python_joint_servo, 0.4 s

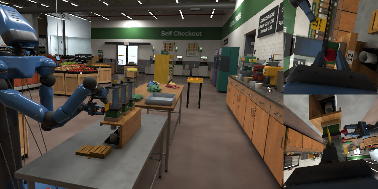R joints -13 54 86 53 -109 -42, 625 84 340, 5 79 -62, -100 5 -3, 2. L joints 15 -9 137 48 -49 53, 536 209 238, 95 -33 1, 1 0 -100, 37. Torso joints 493. Base. Camera 1215 -1154 634, -27 95 -18, 96 27 3
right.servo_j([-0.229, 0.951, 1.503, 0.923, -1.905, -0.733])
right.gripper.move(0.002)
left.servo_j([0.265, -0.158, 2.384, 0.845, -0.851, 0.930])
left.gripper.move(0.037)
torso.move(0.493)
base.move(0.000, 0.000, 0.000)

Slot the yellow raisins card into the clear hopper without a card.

right.servo_j([-0.228, 0.954, 1.486, 0.921, -1.900, -0.741])
right.gripper.move(0.000)
left.servo_j([0.253, -0.128, 2.343, 0.836, -0.839, 0.932])
left.gripper.move(0.000)
